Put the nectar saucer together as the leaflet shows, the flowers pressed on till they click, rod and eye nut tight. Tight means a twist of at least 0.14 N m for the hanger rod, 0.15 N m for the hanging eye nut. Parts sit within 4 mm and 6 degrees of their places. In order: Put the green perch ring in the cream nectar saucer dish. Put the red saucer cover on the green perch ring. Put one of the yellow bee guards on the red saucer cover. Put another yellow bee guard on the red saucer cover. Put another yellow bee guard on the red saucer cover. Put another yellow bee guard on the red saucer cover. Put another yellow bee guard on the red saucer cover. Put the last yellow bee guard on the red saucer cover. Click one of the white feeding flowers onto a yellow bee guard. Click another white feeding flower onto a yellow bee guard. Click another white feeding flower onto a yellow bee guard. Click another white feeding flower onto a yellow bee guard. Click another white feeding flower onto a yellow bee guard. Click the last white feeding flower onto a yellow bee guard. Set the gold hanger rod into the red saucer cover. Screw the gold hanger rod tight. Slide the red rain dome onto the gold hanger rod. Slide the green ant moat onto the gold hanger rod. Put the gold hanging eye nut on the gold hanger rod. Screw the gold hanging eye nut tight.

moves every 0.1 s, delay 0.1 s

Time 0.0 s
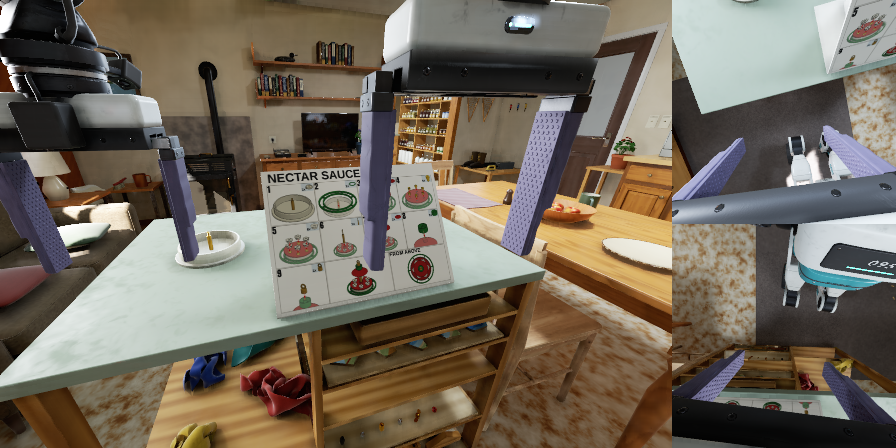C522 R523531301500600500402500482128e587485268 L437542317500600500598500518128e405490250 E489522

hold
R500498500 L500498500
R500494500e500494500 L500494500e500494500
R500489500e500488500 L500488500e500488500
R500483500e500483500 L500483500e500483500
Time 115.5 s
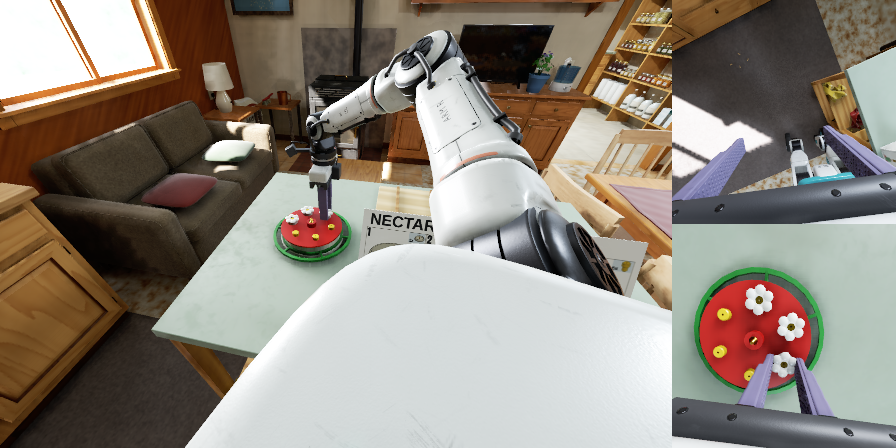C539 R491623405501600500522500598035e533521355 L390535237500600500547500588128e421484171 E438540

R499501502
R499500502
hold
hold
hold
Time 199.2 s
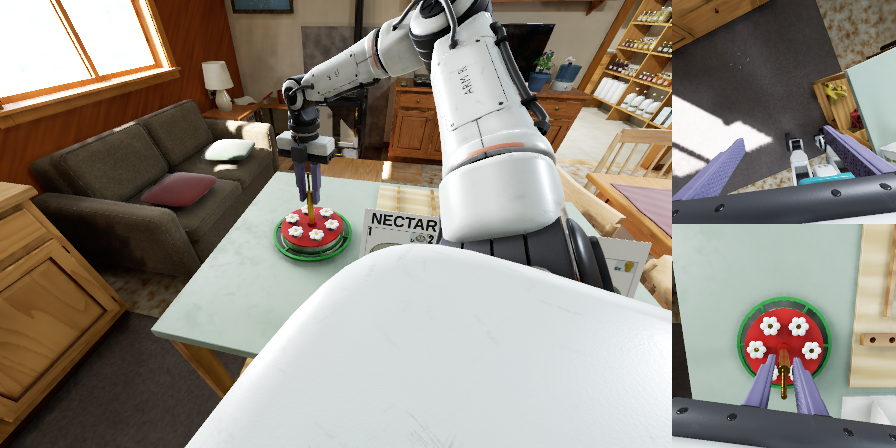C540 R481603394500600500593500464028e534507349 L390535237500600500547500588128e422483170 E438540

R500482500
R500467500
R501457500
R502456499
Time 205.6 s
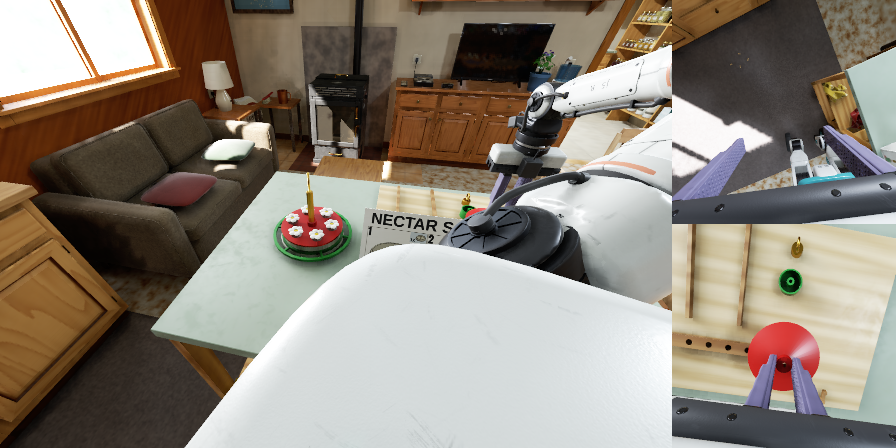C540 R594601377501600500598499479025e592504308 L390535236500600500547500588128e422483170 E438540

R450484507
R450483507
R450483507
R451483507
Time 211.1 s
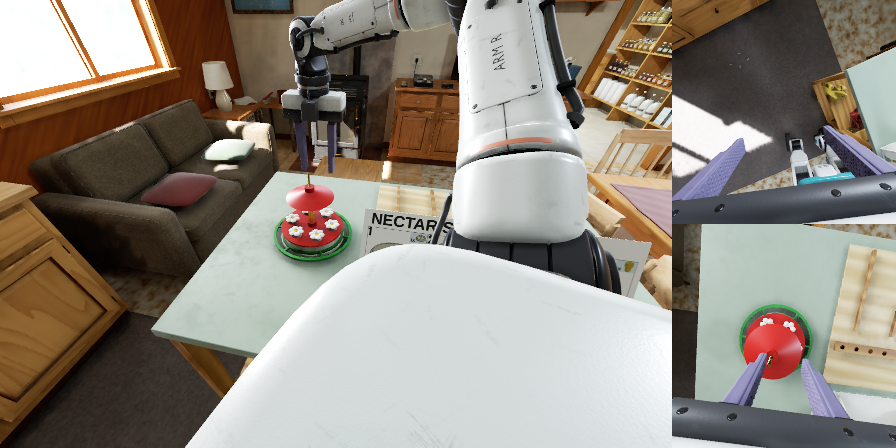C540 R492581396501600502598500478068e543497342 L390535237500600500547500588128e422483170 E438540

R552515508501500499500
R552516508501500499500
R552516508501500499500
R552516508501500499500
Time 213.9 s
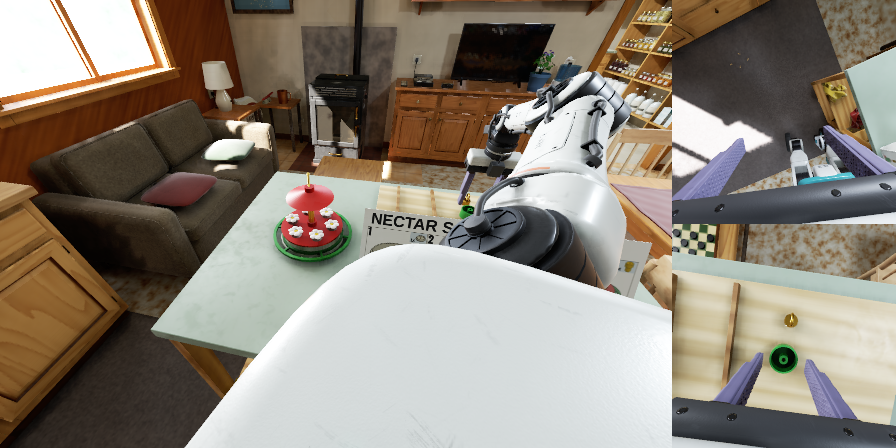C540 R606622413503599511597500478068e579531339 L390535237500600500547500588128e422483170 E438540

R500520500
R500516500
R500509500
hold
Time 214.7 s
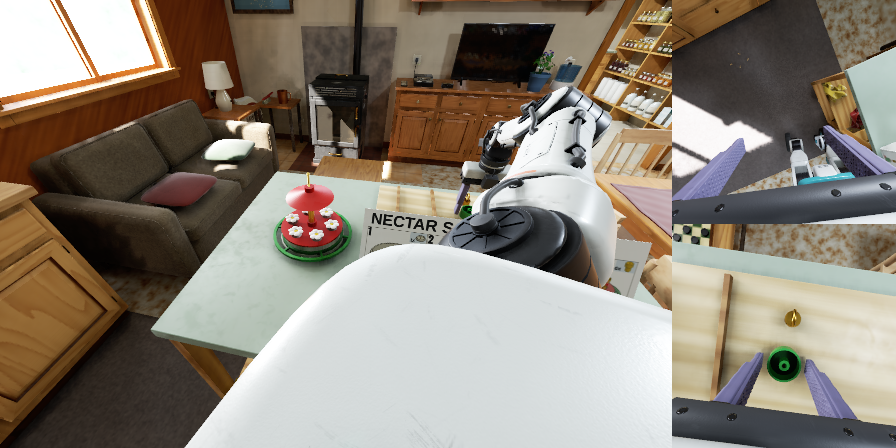C540 R606629413503599511597499478068e577535341 L390535236500600500547500588128e422483170 E438540

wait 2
R500500500500500500460
R500500500500500500490
R500499500500500500490
R500499500500500500490
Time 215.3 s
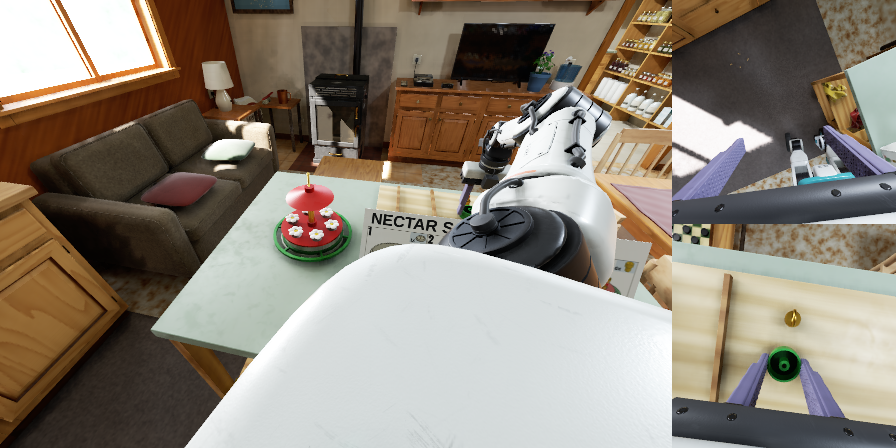C540 R606629413503599511597499478050e577535341 L390535237500600500547500588128e422483170 E438540

R500500500
hold
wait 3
R500492500
R500482500
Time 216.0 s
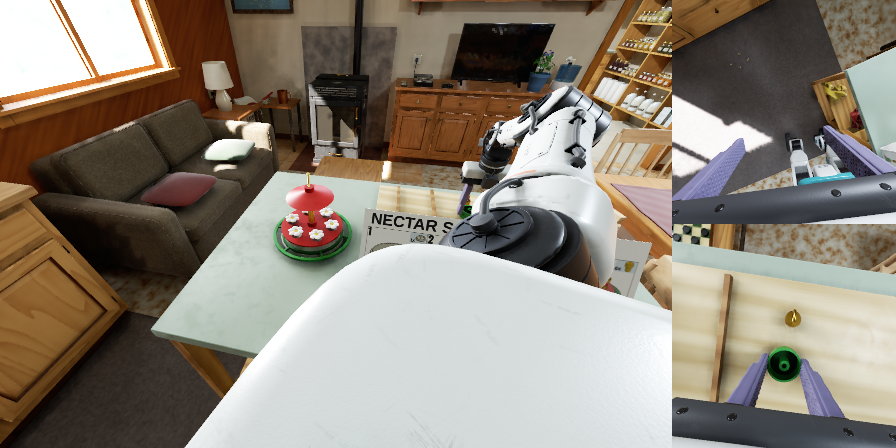C540 R606629413503599511598499478050e577534341 L390535237500600500547500588128e422483170 E438540

R499467499
R493458498
R479460496
R464468494
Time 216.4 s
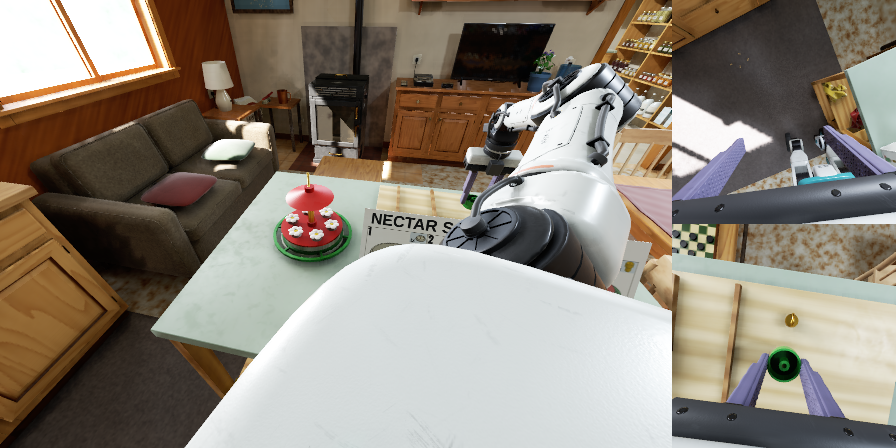C540 R604614413504599511597499478050e580522336 L390535237500600500547500588128e422483170 E438540

R454476493e501470487
R450481492
R450483492
R451483492
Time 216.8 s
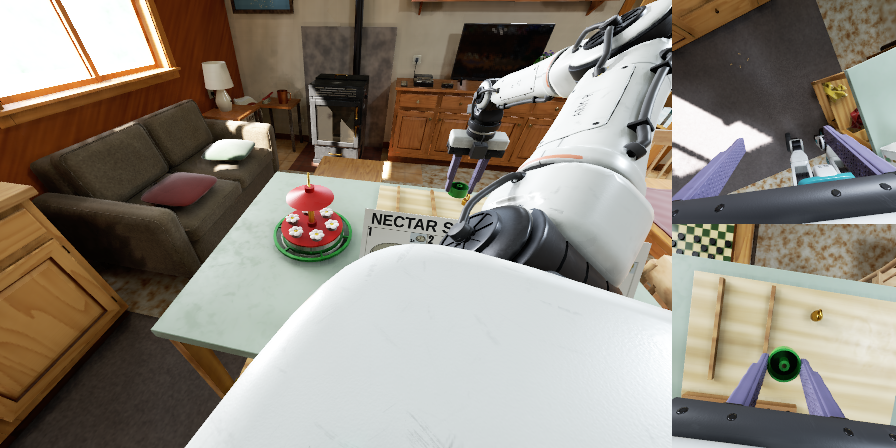C540 R584603410504599511597498478050e578509331 L390535237500600500547500588128e422483170 E438540

R450483492
R450484492
R450484492
R450483492
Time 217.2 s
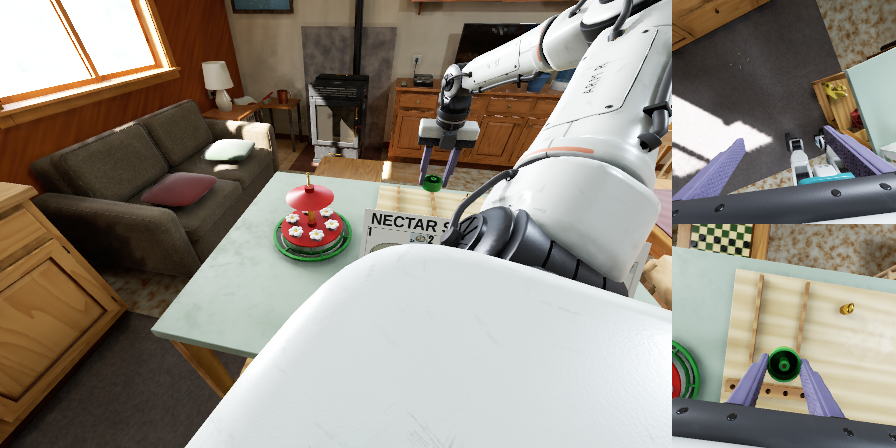C540 R562596406504599511597498478050e573501330 L390535237500600500547500588128e422483170 E438540

R450483492
R451483492
R451483492
R450483492
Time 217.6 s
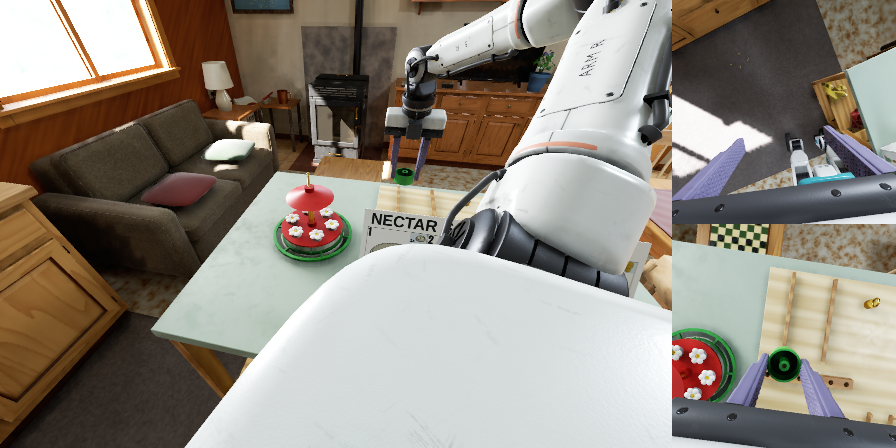C540 R540588403504599511597498478050e566496331 L390535237500600500547500588128e422483170 E438540

R450483492
R450483492
R450484492
R450485493
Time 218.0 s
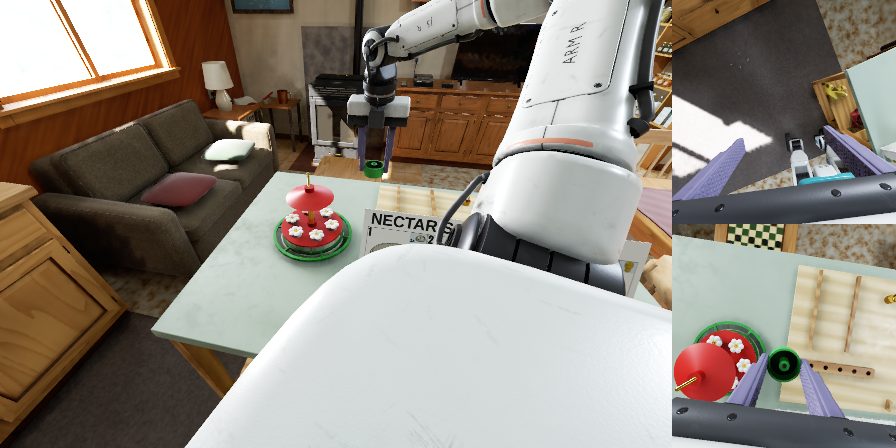C540 R518581399504599511597498478050e556492334 L390535237500600500547500588128e422483170 E438540

R449488492
R448492492
R449496492e470502509
R452499493e474506510
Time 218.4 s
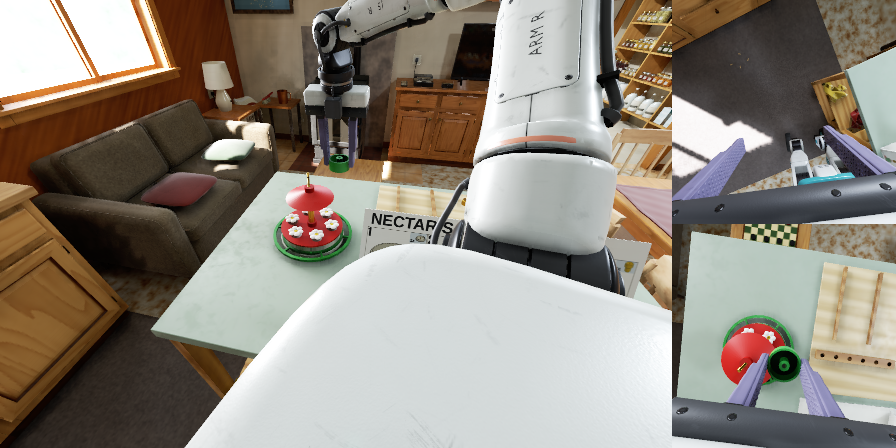C540 R495576396504599511597498478050e541491337 L390535237500600500547500588128e422483170 E438540

R464500495e480505507
R477500497e488505505
R489500498
hold
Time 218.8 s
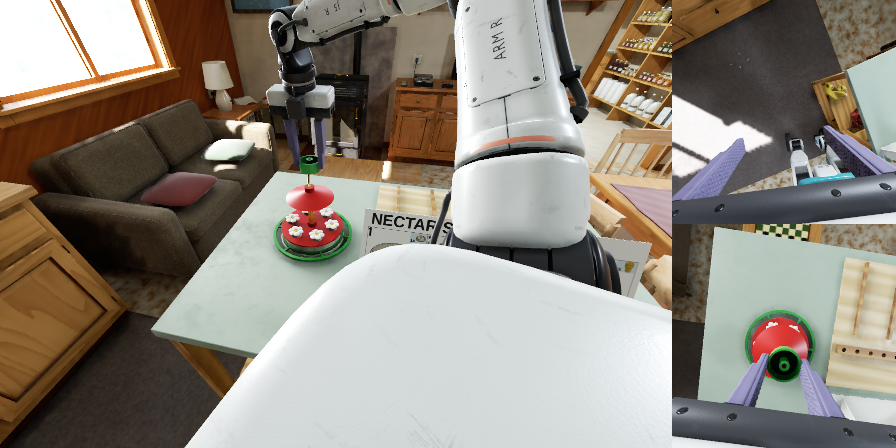C540 R481576394504599511597499478050e535493340 L390535236500600500547500588128e422483170 E438540

hold
hold
R500503501
R501507501
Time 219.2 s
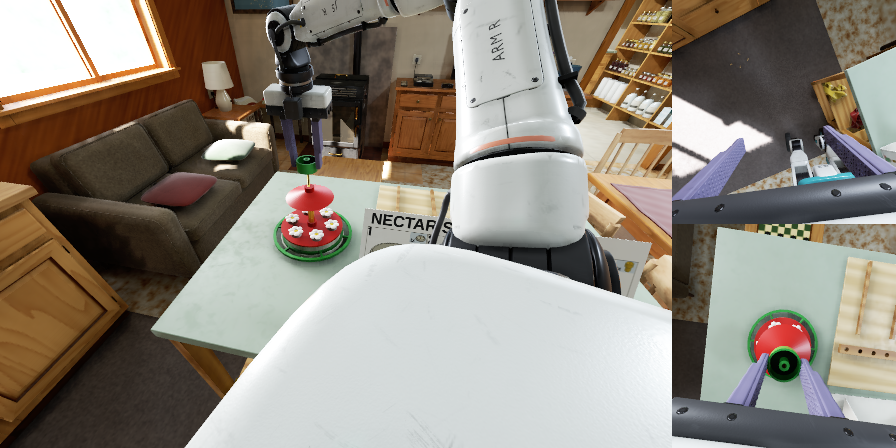C540 R481576394503599511597499478050e535493340 L390535237500600500547500588128e422483170 E438540

R501509501
R501510500
R500516500
R500522500
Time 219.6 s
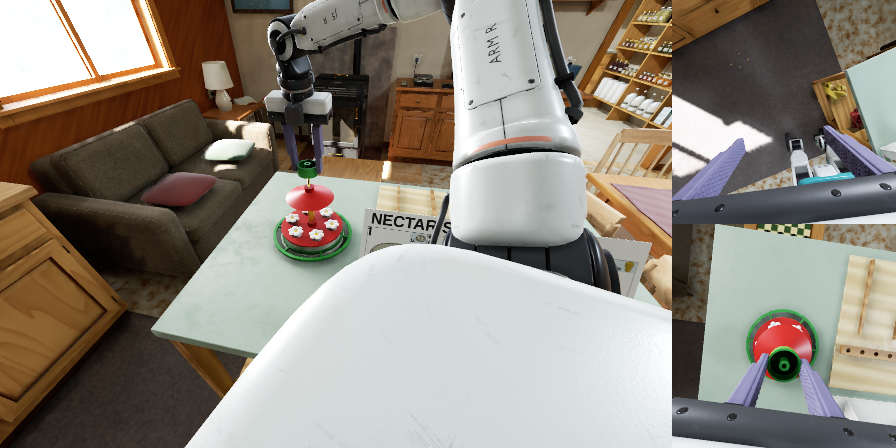C540 R481581394503599511597499478050e535494341 L390535237500600500547500588128e422483170 E438540

R500520500
R500513500
R500506500
hold
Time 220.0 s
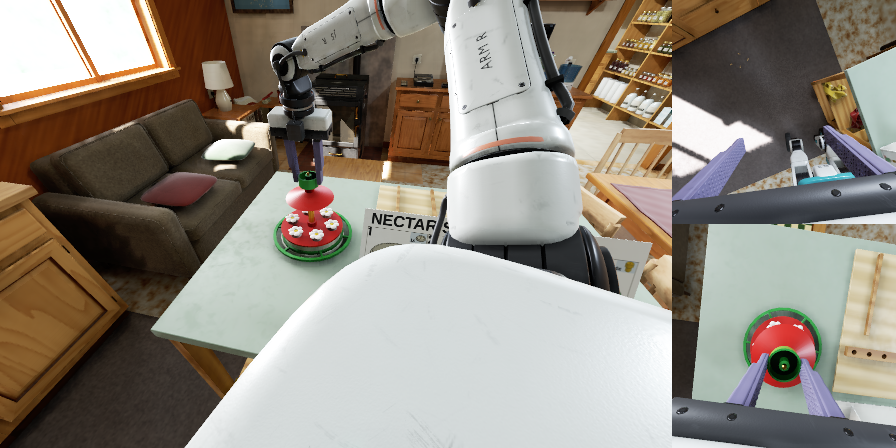C540 R481588394503599511597499478050e534496342 L390535237500600500547500588128e422483170 E438540

hold
R500500500500500500510
hold
hold
hold
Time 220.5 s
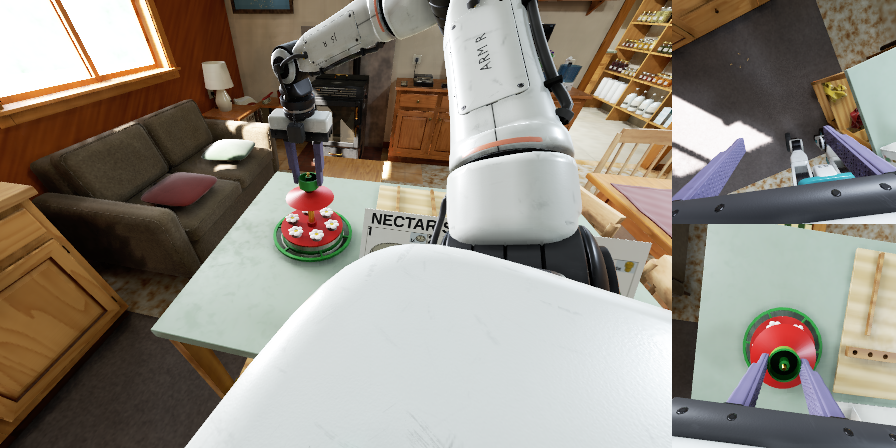C540 R481588394503599511597499478061e534496342 L390535237500600500547500588128e422483170 E438540

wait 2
R500499500
R500491500
R501483500
R504478501
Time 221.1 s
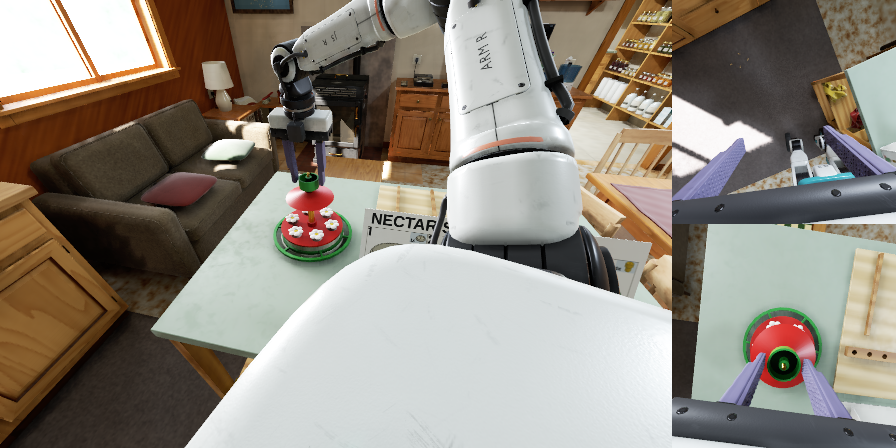C540 R481586394503599511597499478060e535495341 L390535236500600500547500588128e422483170 E438540

R511479503500501500484
R526491508501501500500
R541506512502502499500
R548513514503503499500
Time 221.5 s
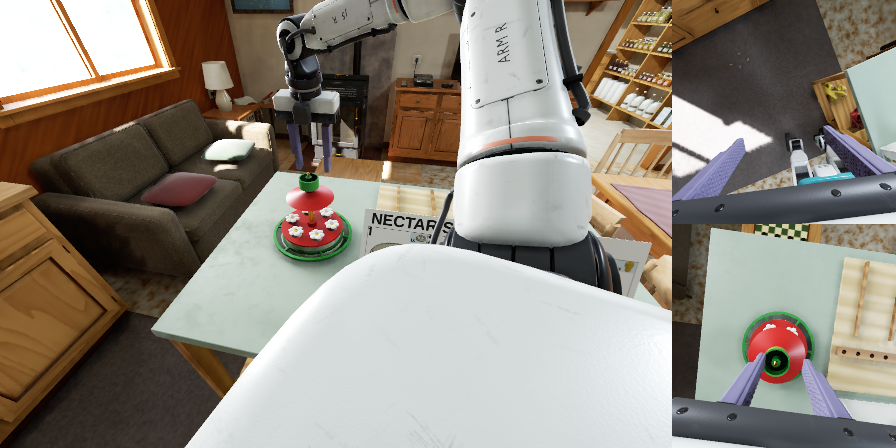C540 R489580397503599512597500476059e543494340 L390535237500600500547500588128e422483170 E438540

R551514515503503498500
R551514515503503498500
R552513515503503498500
R552513514503503498500
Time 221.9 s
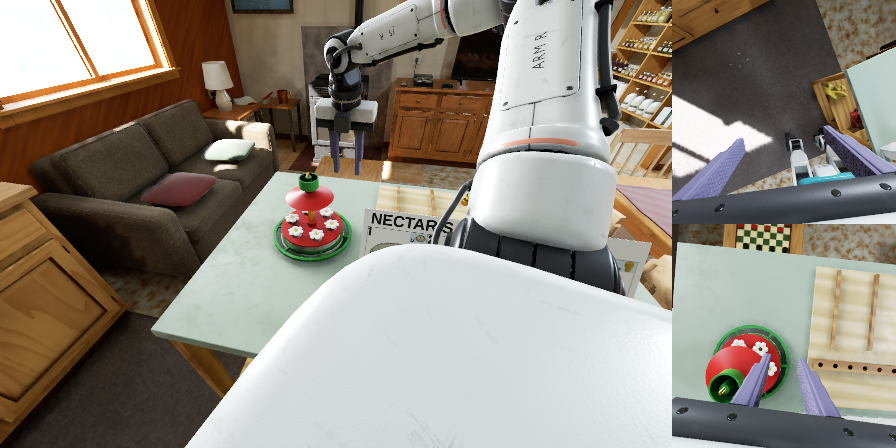C540 R512586403505599516596499472044e557497338 L390535236500600500547500588128e422483170 E438540

R552513515503503498500
R552514515503503498500
R551514515503503499500
R551513515504503499500
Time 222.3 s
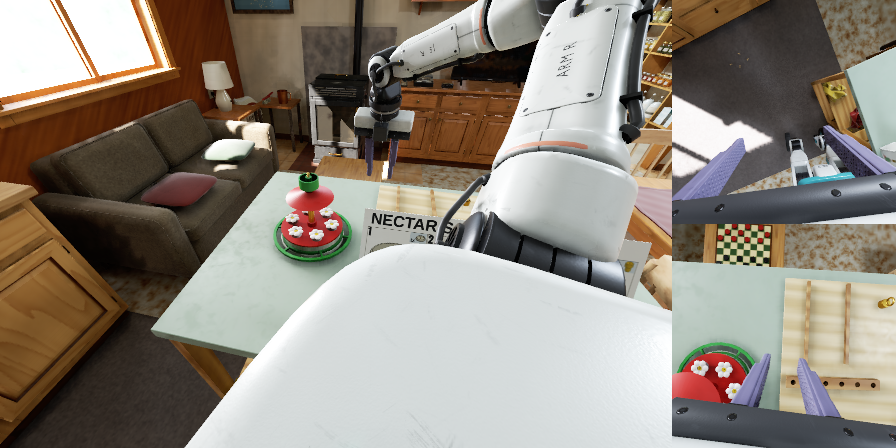C540 R534592409508598520595499468044e566500335 L390535236500600500547500588128e422483170 E438540

R552513515504504498500
R552512515503504498500
R551513515503503498500
R551514515503503498500
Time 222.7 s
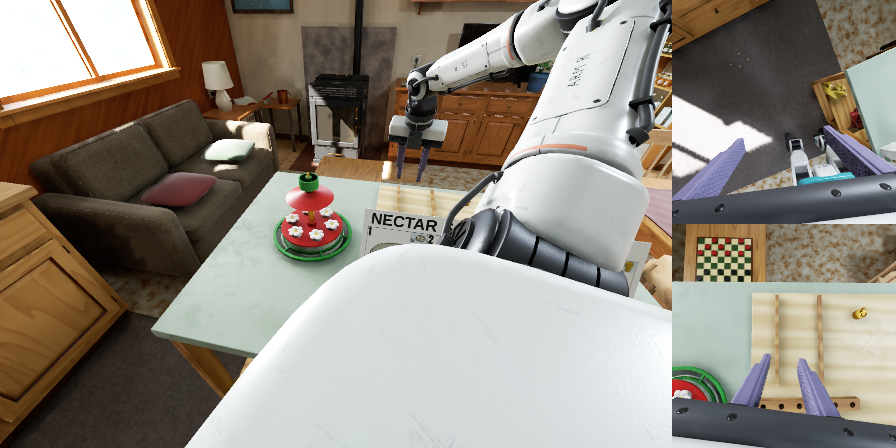C540 R557598416510597524593499463044e572504333 L390535237500600500547500588128e422483170 E438540

R552513515503503498500
R552513515503503499500
R551513515504503499500
R552513514504503498500
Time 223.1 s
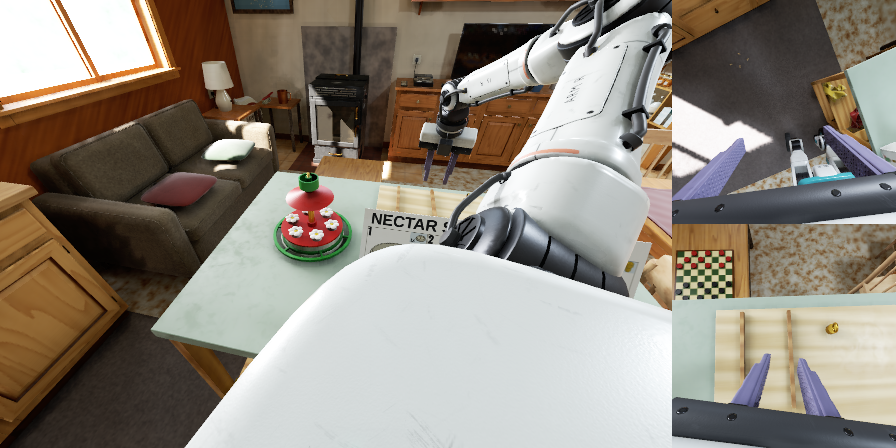C540 R580604422513595528591500459044e576511335 L390535237500600500547500588128e422483170 E438540

R552513515503503498500
R550513515503503498500
R547512513503503498500
R536509510
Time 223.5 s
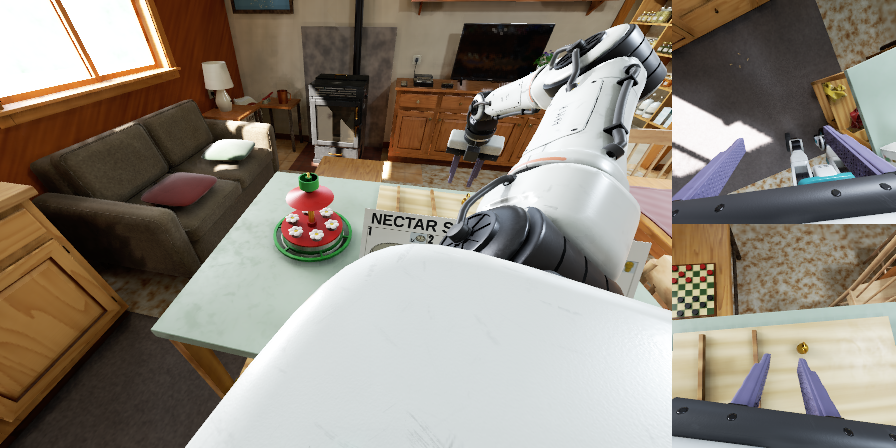C540 R603610428516594531589500455044e578523338 L390535236500600500547500588128e422483170 E438540

R522506507502502499500
R510503504
R503500501
hold
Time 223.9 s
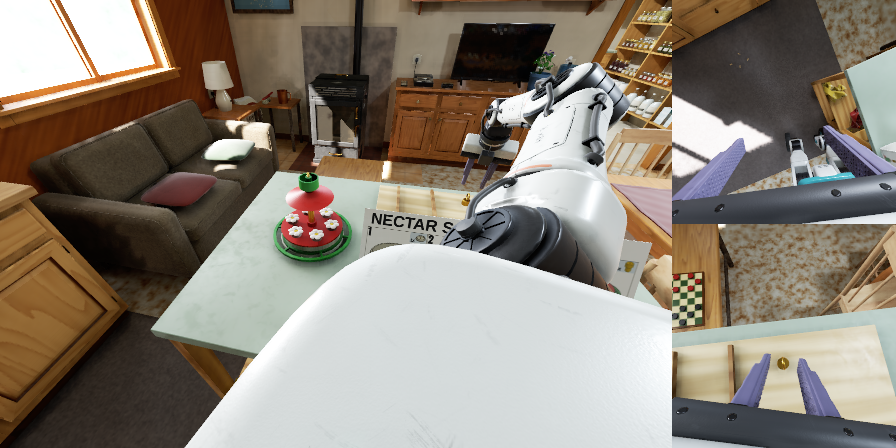C540 R611612431517593533588500453044e577528340 L390535236500600500547500588128e422483170 E438540

hold
R501507500
R501515500
R500522500
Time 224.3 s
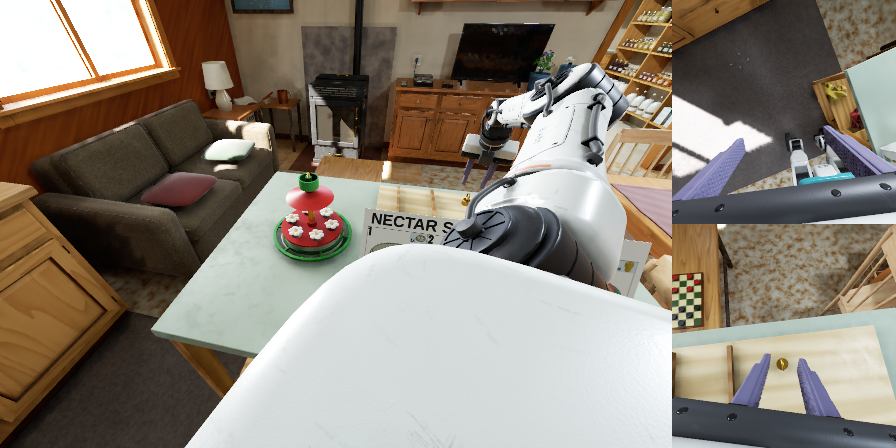C540 R611614431517593533588500453044e577530341 L390535237500600500547500588128e422483170 E438540

R500525500
R501524500
R500522500
R500519501
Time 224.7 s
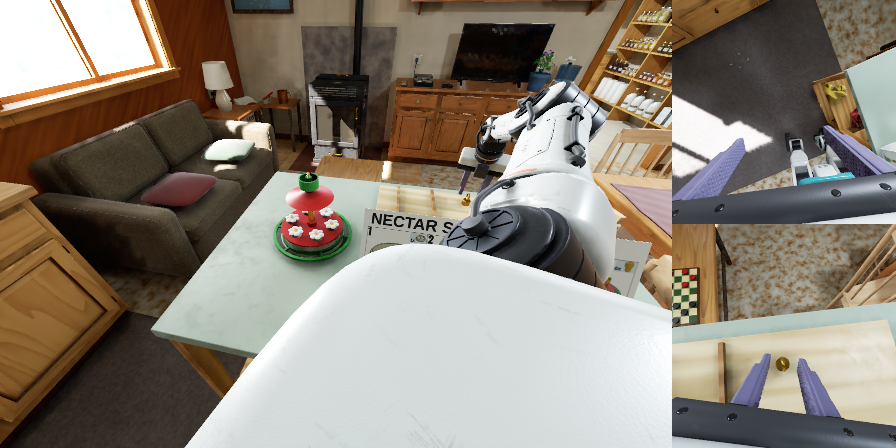C540 R612624431517593533588500453044e575536343 L390535237500600500547500588128e422483170 E438540

R500516500
R500509500
hold
hold
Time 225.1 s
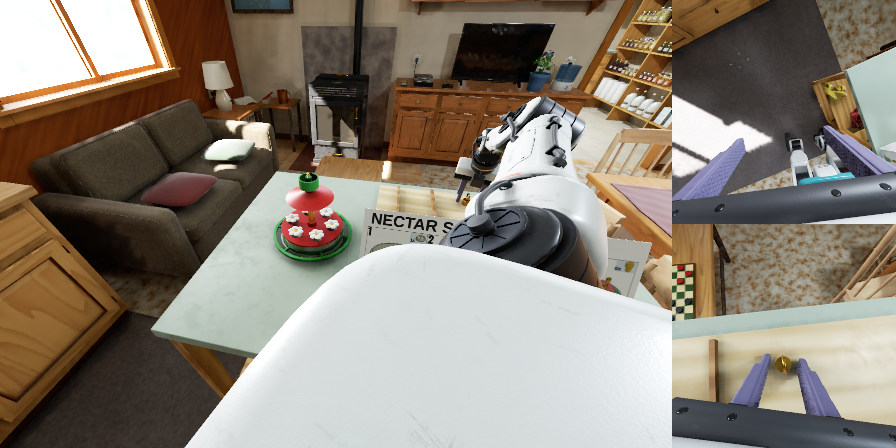C540 R611630431517593533588500453044e573539344 L390535236500600500547500588128e422483170 E438540

R500500500500500500460
R500500500500500500460
R500500500500500500460
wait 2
R501500500500500500475
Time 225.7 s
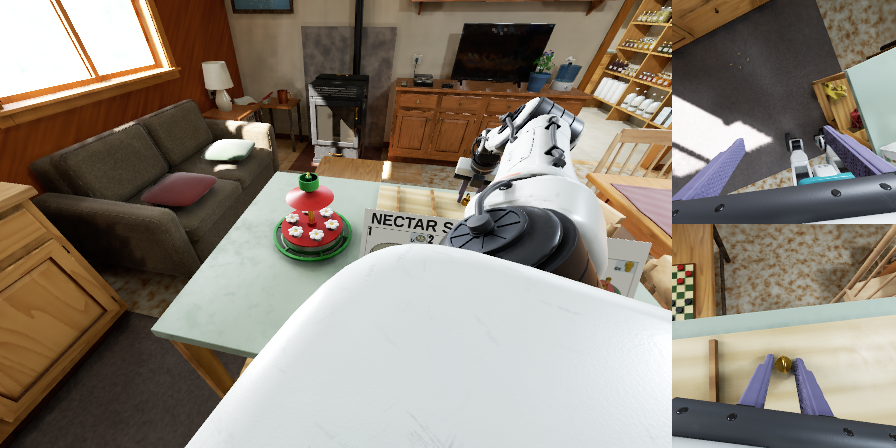C540 R611630431517593533588500453025e573539344 L390535237500600500547500588128e422483170 E438540

hold
R500500500
hold
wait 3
R500491500
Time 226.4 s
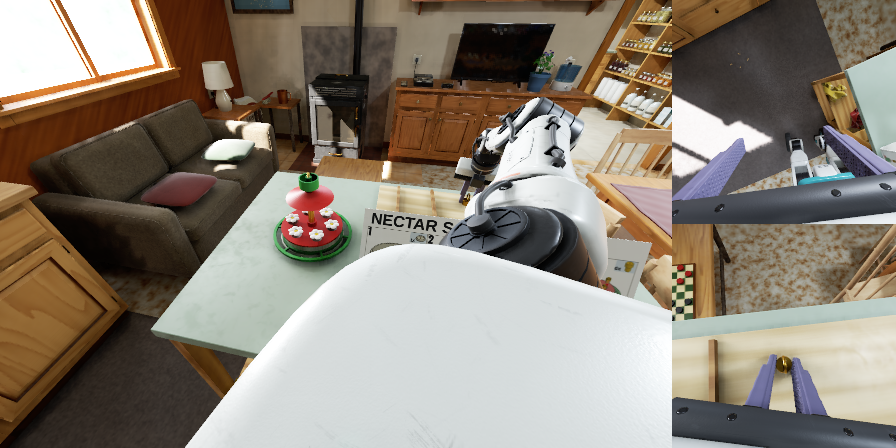C540 R612630431517593533588500453025e573539344 L390535237500600500547500588128e422483170 E438540

R499480499
R497465498
R492455497500500500500
R477459493
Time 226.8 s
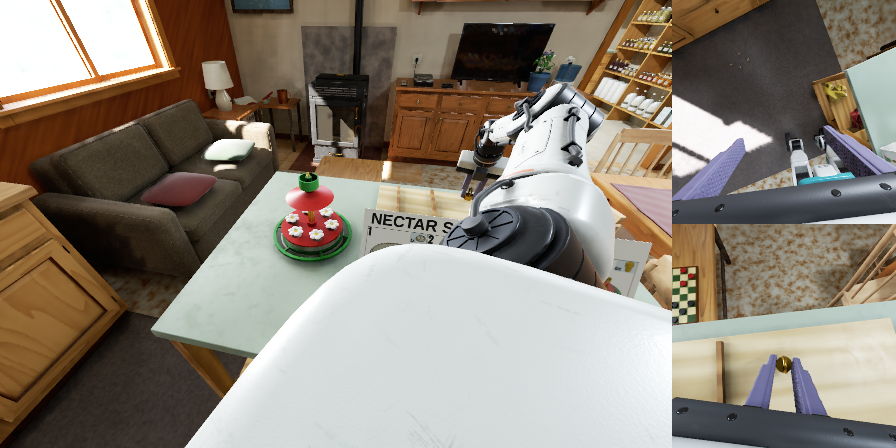C540 R611619430518593533588500453025e577528340 L390535236500600500547500588128e422483170 E438540

R460470489e505460484
R450478487e500463486
R448482486
R448484485
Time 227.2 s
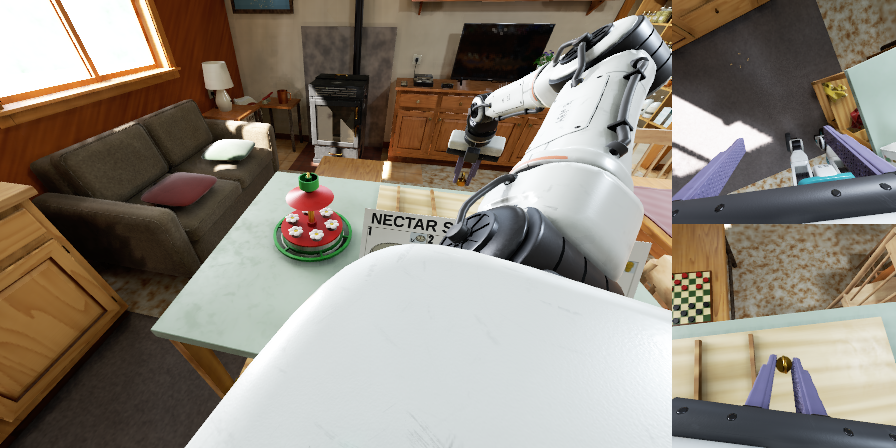C540 R593606426518592533588499453025e576511334 L390535237500600500547500588128e422483170 E438540

R448484485
R448484485
R448484485
R448484485
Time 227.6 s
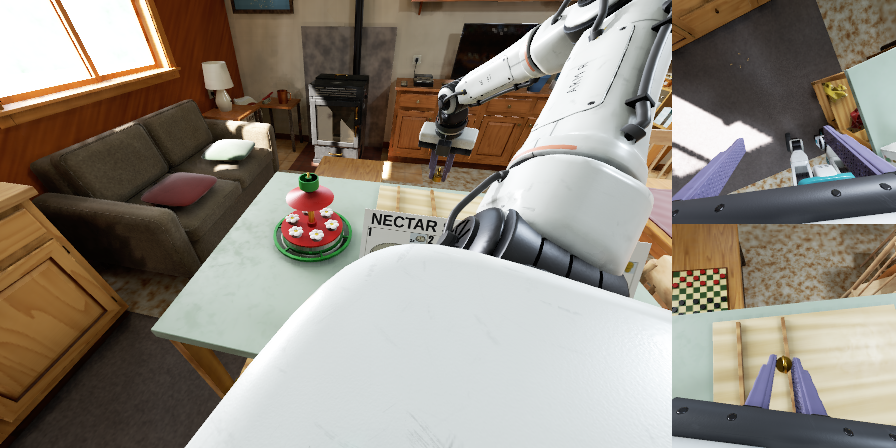C540 R570598419518592533588500453025e569499332 L390535237500600500547500588128e422483170 E438540

R449484485
R449484485
R449484486e484488499
R449484486
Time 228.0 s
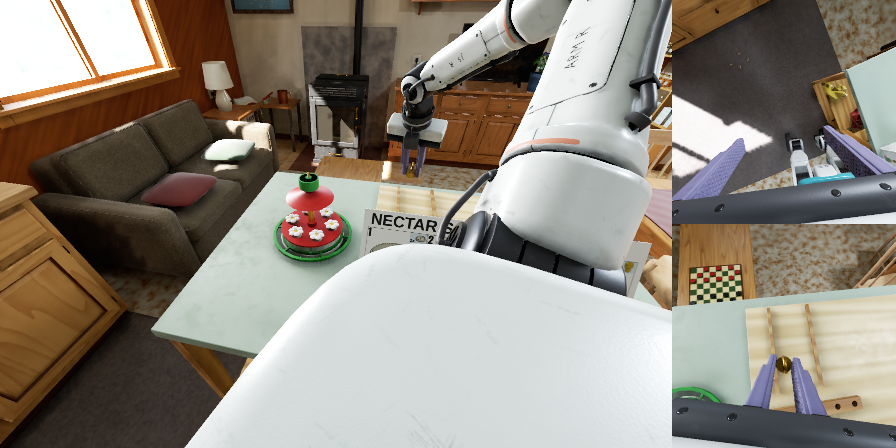C540 R547591413518593533588500453025e561492331 L390535237500600500547500588128e422483170 E438540

R449484485
R449484485e487497503
R448483485e489501506
R449484486e488504509
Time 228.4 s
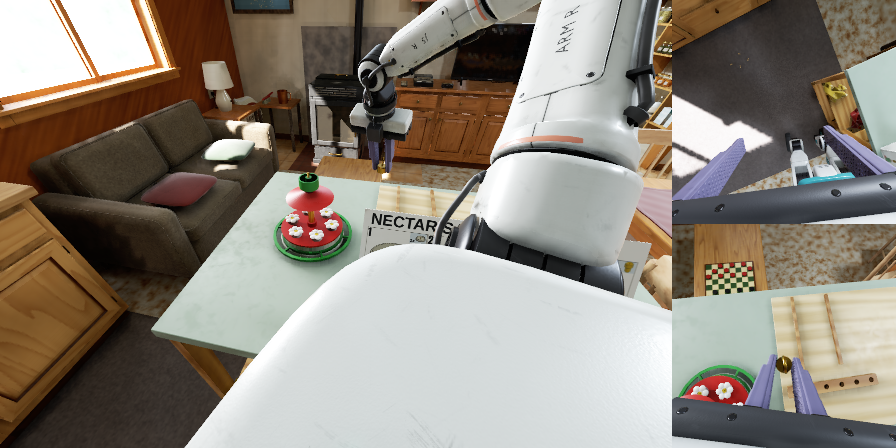C540 R525584407518593533588500453025e554489332 L390535236500600500547500588128e422483170 E438540

R449485486e483502509
R448487486e480504511
R447489486e475504510
R448494485e472506511
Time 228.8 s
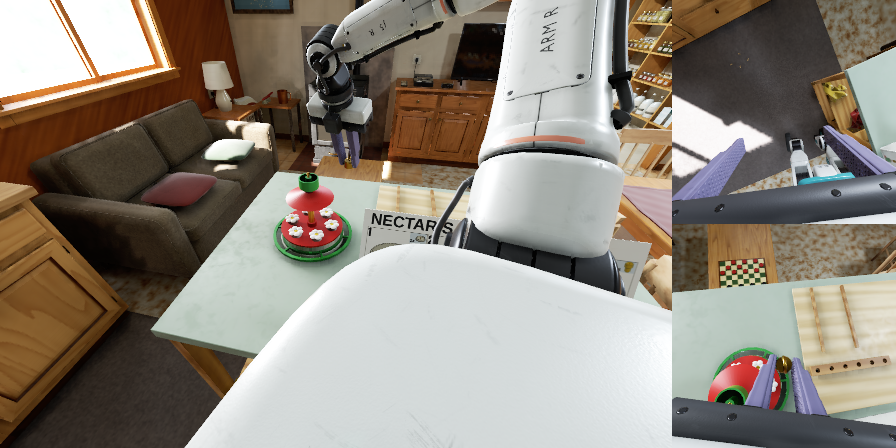C540 R502577400518593533588500453025e544490336 L390535237500600500547500588128e422484170 E438540

R451497486e472507511
R462499489e479508510
R475500493e486505506
R488500497
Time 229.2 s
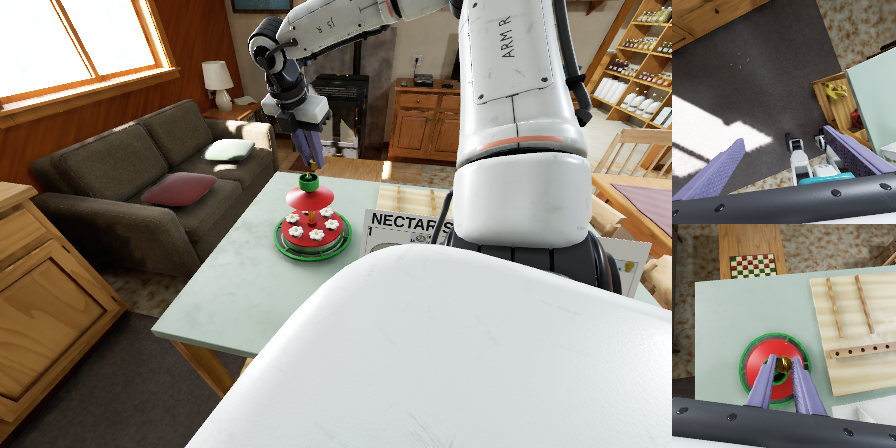C540 R483576395518593533588499453025e534493340 L390535237500600500547500588128e422483170 E438540

hold
hold
hold
R501504500
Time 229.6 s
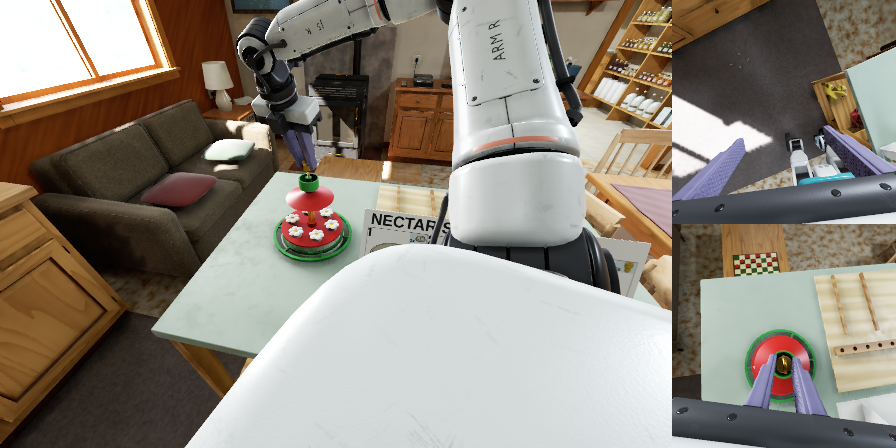C540 R481576395517593533588500453025e534493340 L390535237500600500547500588128e422483170 E438540

R502507500
R501509500
R500508500
R500507500
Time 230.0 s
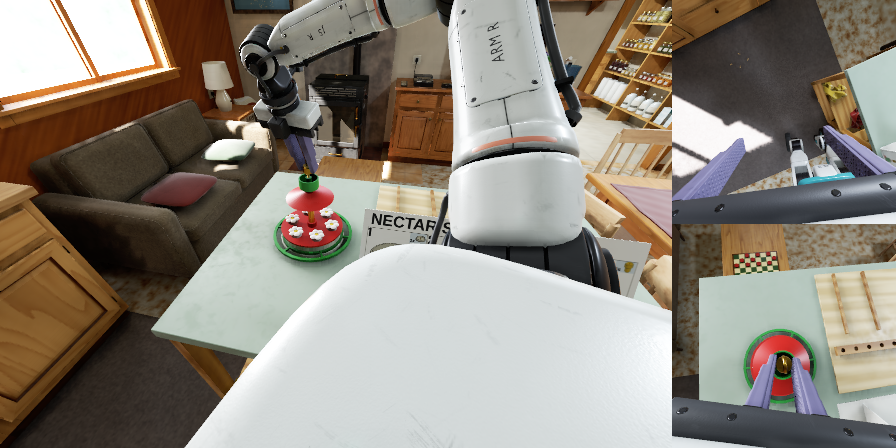C540 R481579395517593533588500453025e533494341 L390535236500600500547500588128e422483170 E438540

R501506500
R501504500
hold
hold
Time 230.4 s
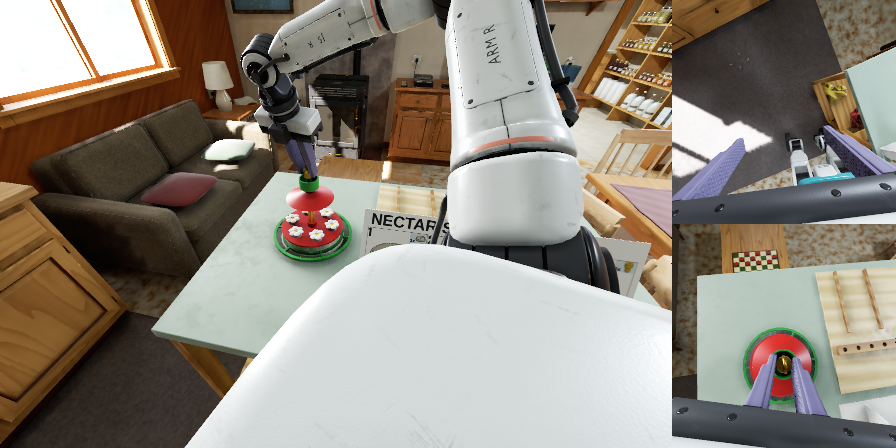C540 R481581394518593533588500453025e533494341 L390535237500600500547500588128e422483170 E438540

R500500500
hold
hold
hold
R500500500500500500512
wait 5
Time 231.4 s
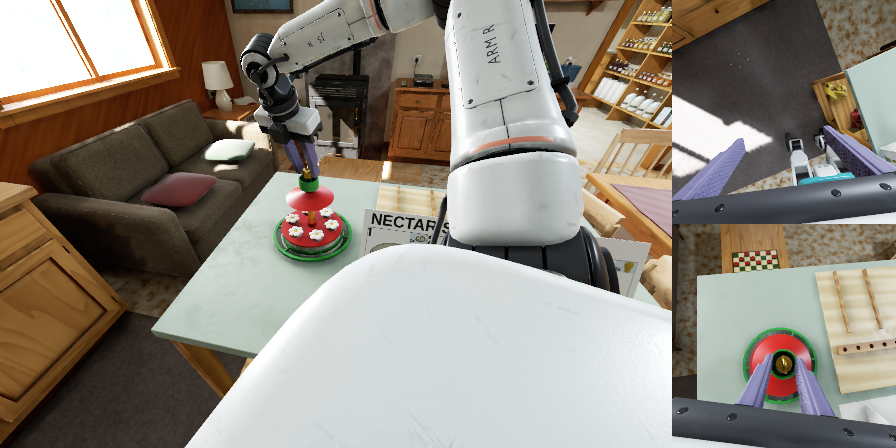C540 R481581394517593533588500453037e533494341 L390535237500600500547500588128e422483170 E438540

hold
R501501501498500501500
R501502501495500502500
R500502500490500505500
R499501499486499507500
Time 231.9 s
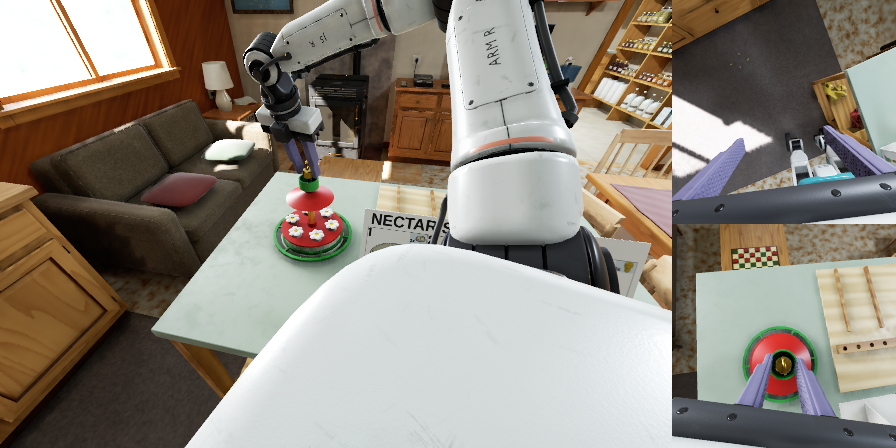C540 R481582395515595528588500453037e535497343 L390535237500600500547500588128e422483170 E438540

R500501499485500508500
R500501499485500509500
R499500499487500507500
R499500499491500504500
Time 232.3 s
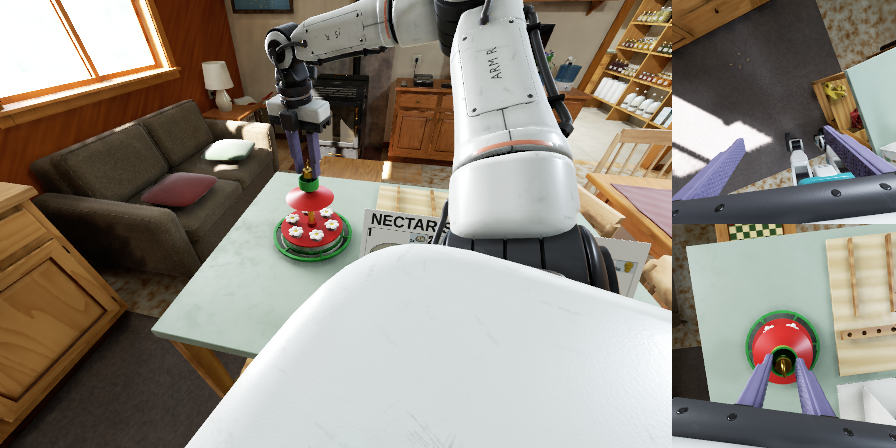C540 R481582394503600506588500453037e539504347 L390535237500600500547500588128e422483170 E438540

R500500499496500502500
R500500500499500501500
hold
hold
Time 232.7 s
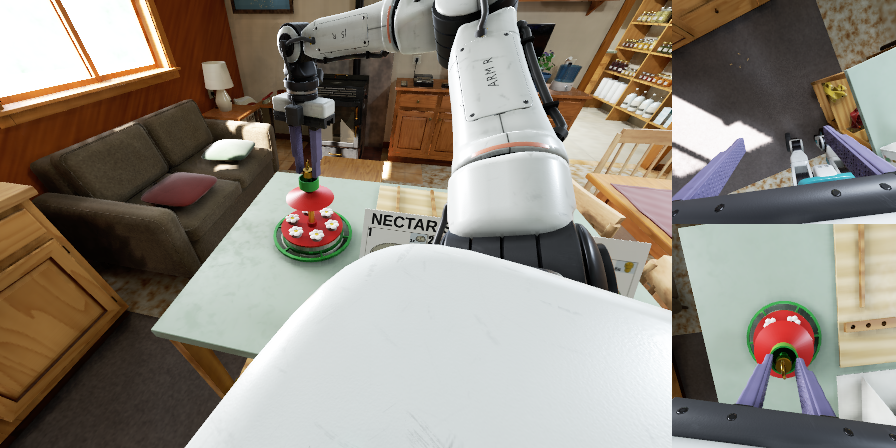C540 R481582394500600500589500453037e539505347 L390535236500600500547500588128e422483170 E438540

R500500500500479500500
R500500500500458500500
R500500500500451500500
R500500500500450500500
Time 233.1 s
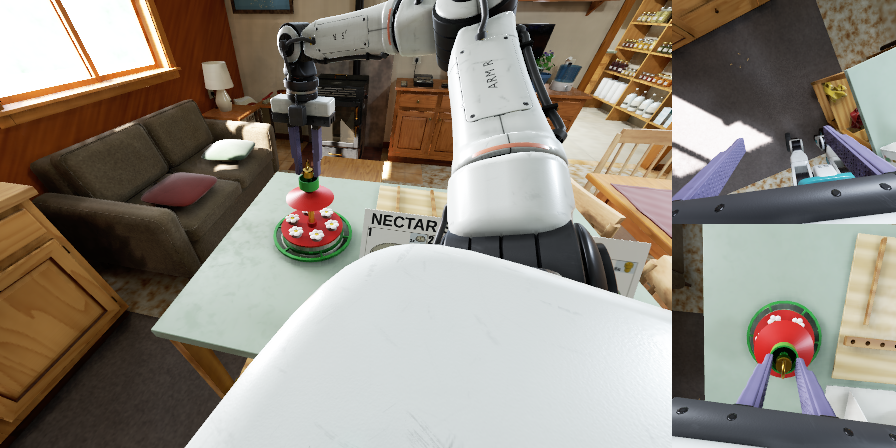C540 R481582394500600500600500492037e540507348 L390535237500600500547500588128e422483170 E438540

R500500500500450500500
R500500500500450500500
R500500500500450500500
R500501500500450500500e504509503
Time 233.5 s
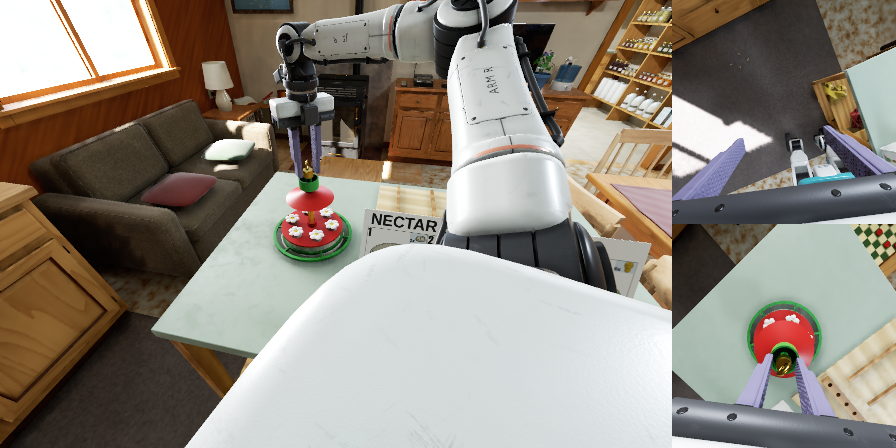C540 R481582394500600500577500563037e541510349 L390535237500600500547500588128e422483170 E438540

R500501500500450500500
R500500500500450500500
R499499500500450500500
R499500500500454500500
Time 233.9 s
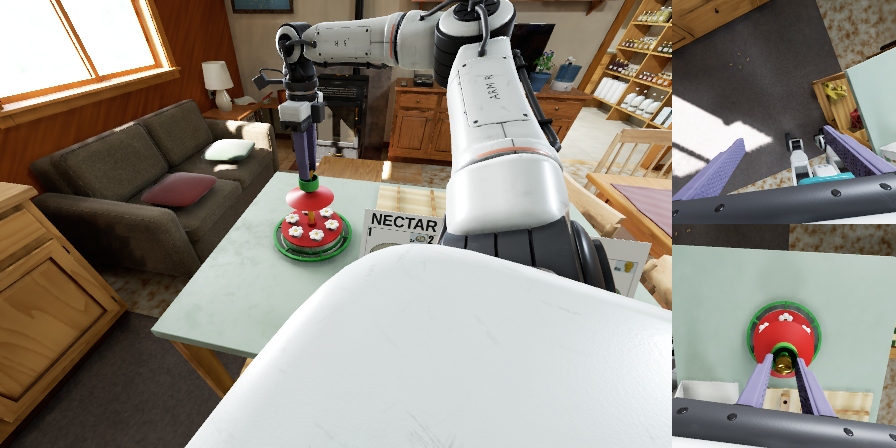C540 R481582394500600500512500599037e542512350 L390535236500600500547500588128e422483170 E438540

R500501500500471500500
hold
hold
R500499500500500500463
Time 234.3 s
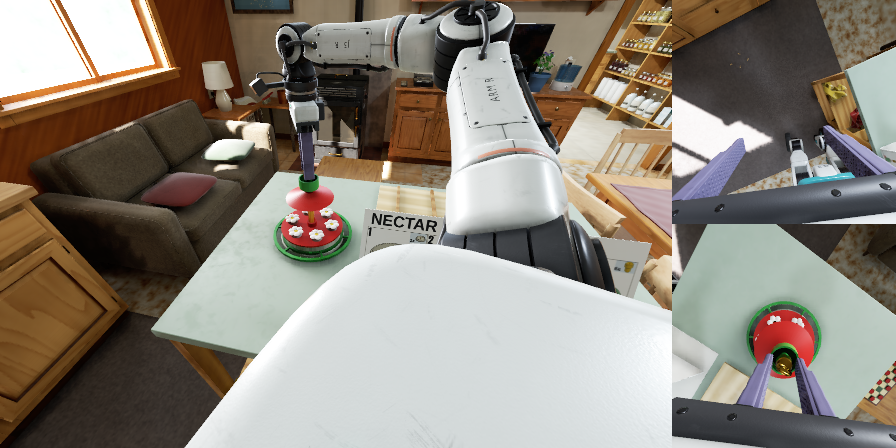C540 R481582394500600500477500597037e542513351 L390535237500600500547500588128e422483170 E438540

hold
hold
hold
R500500500500504500500
